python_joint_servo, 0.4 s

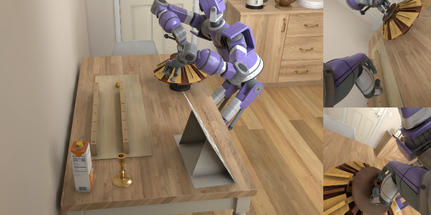R joints 146 22 -106 124 -46 96 51, 287 -86 214, 1 0 -100, -73 -68 -1, 14, tips 19 27 107, 18 66 108, 6 45 63, -10 43 56. L joints 97 60 -38 88 -76 87 107, 555 299 273, 39 0 -92, 0 100 0, 10, tips 17 -29 106, 18 -65 108, 6 -44 74, -10 -41 65. Torso joints 360. Base. Camera 1316 1918 1147, -35 -79 -50, -91 40 1
right.servo_j([2.540, 0.380, -1.848, 2.163, -0.798, 1.674, 0.887])
right.gripper.move(0.014)
right.move_thumb(0.019, 0.027, 0.107)
right.move_index(0.018, 0.066, 0.108)
right.move_middle(0.006, 0.045, 0.063)
right.move_ring(-0.010, 0.043, 0.056)
left.servo_j([1.689, 1.054, -0.656, 1.532, -1.332, 1.510, 1.871])
left.gripper.move(0.010)
left.move_thumb(0.017, -0.029, 0.106)
left.move_index(0.018, -0.065, 0.108)
left.move_middle(0.006, -0.044, 0.074)
left.move_ring(-0.010, -0.041, 0.065)
torso.move(0.360)
base.move(0.000, 0.000, 0.000)

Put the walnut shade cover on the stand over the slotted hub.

right.servo_j([2.492, 0.369, -1.882, 2.172, -0.859, 1.636, 0.896])
right.gripper.move(0.000)
right.move_thumb(0.018, 0.036, 0.103)
right.move_index(0.019, 0.056, 0.103)
left.move_thumb(0.018, -0.030, 0.106)
left.move_ring(-0.010, -0.041, 0.066)
